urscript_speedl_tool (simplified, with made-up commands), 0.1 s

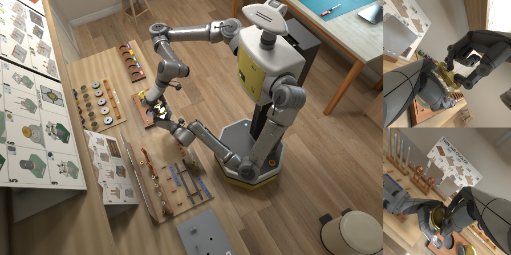R -250 993 722, 1 100 6, -82 4 -56, 4, tips 17 34 123, 20 60 121, 7 48 69, -11 46 62. L -252 1034 764, -13 3 99, 99 1 13, 20, tips 14 -21 134, 24 -64 130, 4 -51 128, -12 -58 127. Base. Camera 2061, -7 85 52, 100 8 0

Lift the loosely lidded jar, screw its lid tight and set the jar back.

right: speedl(in_tool([-0.026, -0.014, -0.051, -0.06, 0.15, -0.38]), a=5)
right: rq_move(154)
right: set_thumb([-0.005, -0.038, 0.010])
right: set_index([-0.003, 0.070, 0.014])
right: set_middle([0.000, 0.000, 0.000])
right: set_ring([-0.003, -0.001, 0.021])
left: speedl(in_tool([0.000, 0.000, 0.004, 0.00, 0.00, 0.00]), a=5)
left: rq_move(242)
left: set_thumb([0.000, 0.000, 0.000])
left: set_index([0.000, 0.000, 0.000])
left: set_middle([0.000, 0.000, 0.000])
left: set_ring([0.000, 0.000, 0.000])
set_base([0.000, 0.000, 0.00])
